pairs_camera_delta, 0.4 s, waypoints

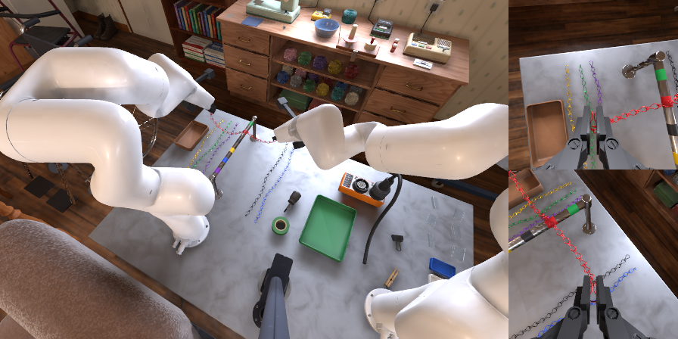R 97 -121 794, -29 -1 96, 88 -40 26, 7. L -168 -238 870, 37 17 91, 80 45 -40, 6. Camera 795, 0 -54 -84

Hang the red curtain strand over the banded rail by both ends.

R: position x=-19 y=+40 z=+82 rotation rx=+0.2 ry=-0.1 rz=+0.1 grip=-7 | L: position x=+20 y=+58 z=+70 rotation rx=+0.3 ry=-0.2 rz=-0.2 grip=-6
